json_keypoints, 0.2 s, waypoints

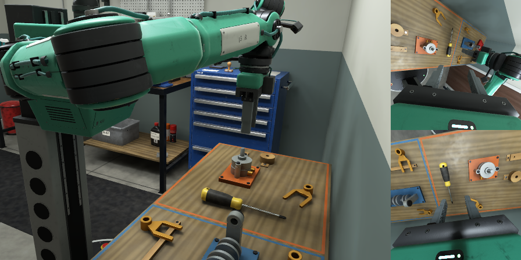R 555 -125 199, 0 0 -100, 10 100 0, 42. L 552 86 329, 1 -70 -71, -1 -71 70, 58. Base. Camera 615 -777 398, -26 91 -32, 96 29 4
{"right": {"points": [555.6, -125.3, 319.1, 552.4, -155.9, 199.0, 558.5, -94.1, 199.1]}, "left": {"points": [551.1, 170.0, 414.4, 551.4, 58.3, 355.9, 552.1, 113.8, 301.5]}, "base": [0.0, 0.0, 0.000]}

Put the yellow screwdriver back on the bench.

{"done": true}
